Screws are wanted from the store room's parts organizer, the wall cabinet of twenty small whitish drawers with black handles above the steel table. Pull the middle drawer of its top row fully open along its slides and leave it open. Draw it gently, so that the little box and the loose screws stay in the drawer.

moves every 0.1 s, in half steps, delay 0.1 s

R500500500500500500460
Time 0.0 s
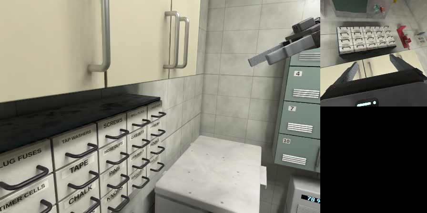C513 R563499384411546505492495400110e597431314

R492506500504498499460
R477514501511494498460
R459524502519490496500
R444532503528488494460
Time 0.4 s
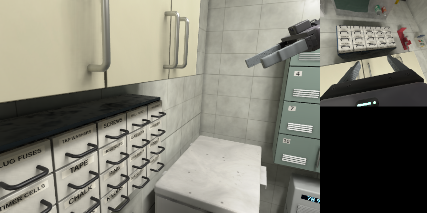C513 R558502384412547505496503400072e596431314

R434538501532486492460
R433540500533484490468
R434540503533484490500
R434538503534486493500
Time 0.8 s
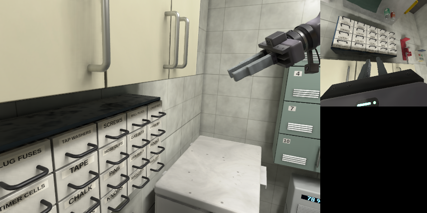C513 R543510384414551506509527404021e592431315

R434540503534486493500
R434540503534484493500
R434538503532484492500
R434538503532486492500
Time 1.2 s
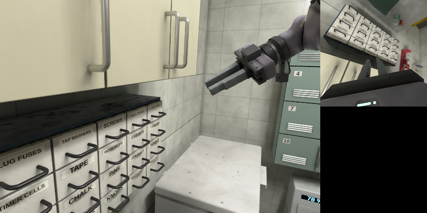C513 R529519385416554509522549415021e588432317

R432540502534486493500
R432540502534484493500
R434538503534484493500
R434538505534486493500
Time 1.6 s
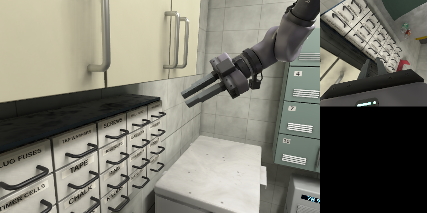C513 R514528385418556513535566434021e582433322

R432538502534486493500
R432538502535486491500
R434540503532484492500
R434540503532484492500
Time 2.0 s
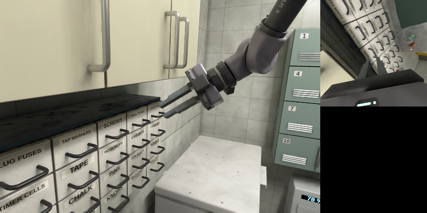C513 R499536386419557517546577456021e574437327

R442532504530488494500
R454524503524490495500
R473514501515494497500
hold
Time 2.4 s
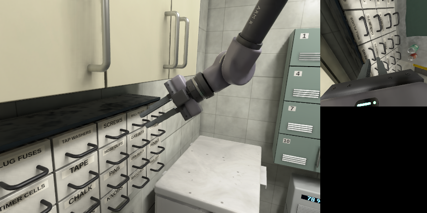C513 R489542386420557520552581474021e567440330

hold
hold
R498502500
R485510501
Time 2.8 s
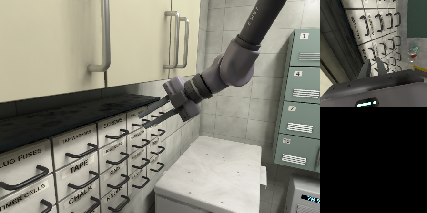C513 R489542387420557521551582474021e567440330

R475520503
R462528506
R455534509
R451536508
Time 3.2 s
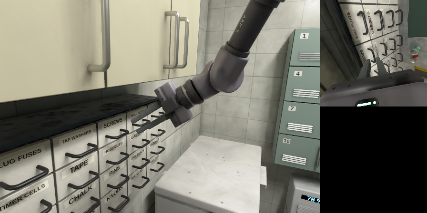C513 R481548388420557520552582474021e561445335

R453534509
R461528508
R472522506
R483514505
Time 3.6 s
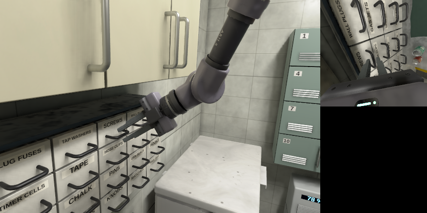C513 R472554389420557520552582474021e554450339

R489508504
hold
R498500500500498500500
hold
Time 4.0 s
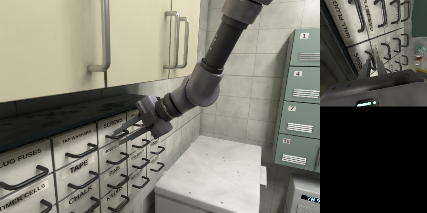C513 R471555390420557520552582474021e553452339

R500500500
R500500500500500500479
hold
hold
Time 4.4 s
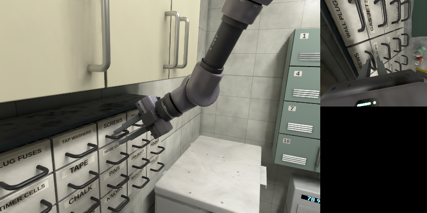C513 R471555390420557520552582474009e553452339

hold
hold
R507500497
R514500493
R525500489
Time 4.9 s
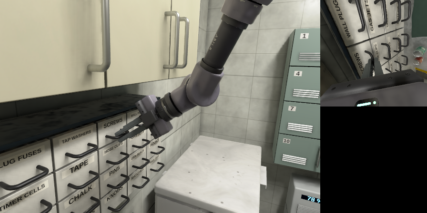C513 R471555390420557520552582475008e553451339

R534500483
R543500478
R548500475
R550500476498502500500
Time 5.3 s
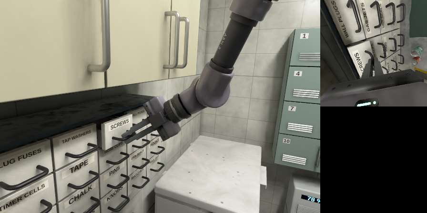C513 R479555386420556520552582476008e557448338

R550500476
R550500476
R550500476
R545500479
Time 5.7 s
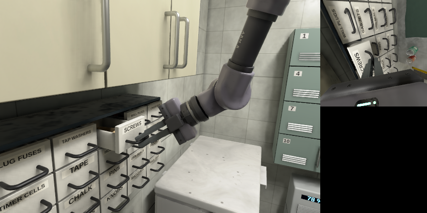C513 R489555381420556520551582476008e562445336

R539500481
R530500486
R525500489
R520500492
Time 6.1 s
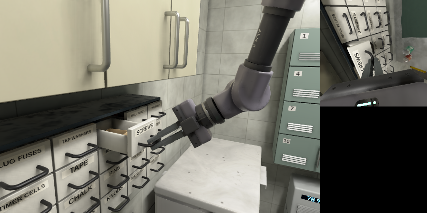C513 R496555377420556520552582475008e566443336

R516500493
hold
R504500499
hold
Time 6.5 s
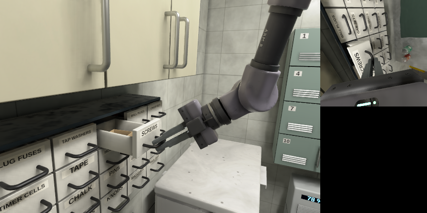C513 R498555376420557520552582475008e567443335

hold
R507500497
R511500496
hold
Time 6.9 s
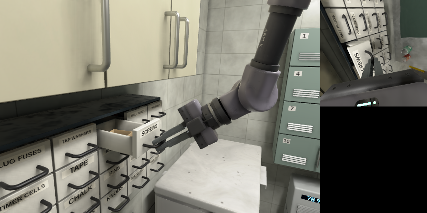C513 R498555376420556520552582475008e567443335

hold
R511500496498500500517
hold
hold
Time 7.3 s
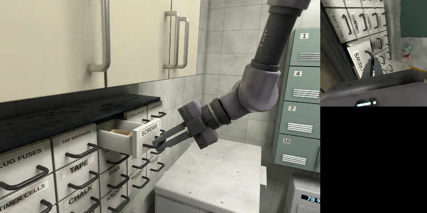C513 R498555376420556520552582475008e567443335

hold
hold
hold
hold
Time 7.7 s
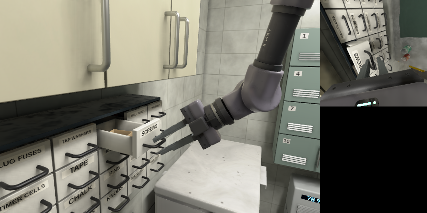C513 R500555376420556520552582475025e567443335

hold
hold
R502500498
hold
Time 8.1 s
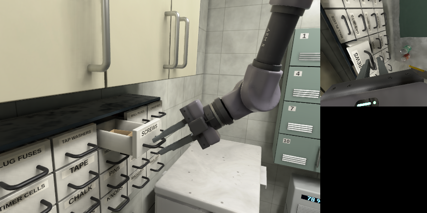C513 R500555376420557520552582475025e567443335

R506496499500500500540
R517486495500500500540
R537474491500500500540
R552464486500500500540
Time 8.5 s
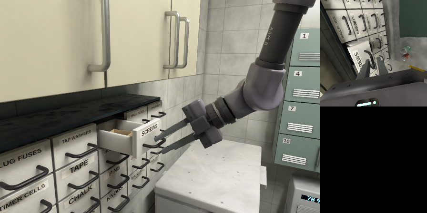C513 R503553375420557520552582475026e571440333

R559460484500500500540
R558458486500500500540
R551462488500500500533
R541472490
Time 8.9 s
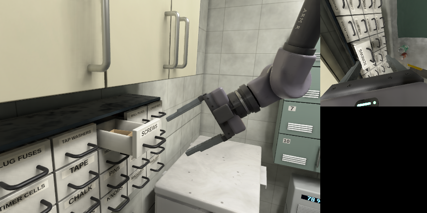C513 R515545372420556520551582475108e580434323

R526482493
hold
hold
hold
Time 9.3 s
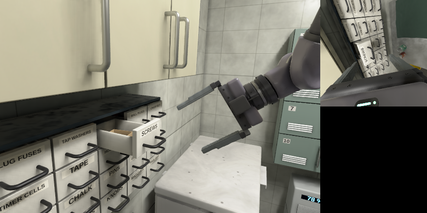C513 R520541370420556520551582475110e582433320

hold
hold
hold
R500500500
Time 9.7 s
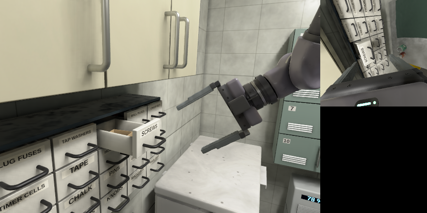C513 R520541370420557520552582475110e582433320

hold
hold
hold
hold
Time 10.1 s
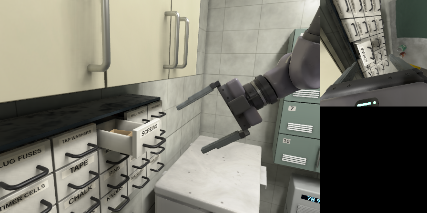C513 R520541370420557520552582475110e582433320

hold
hold
hold
hold
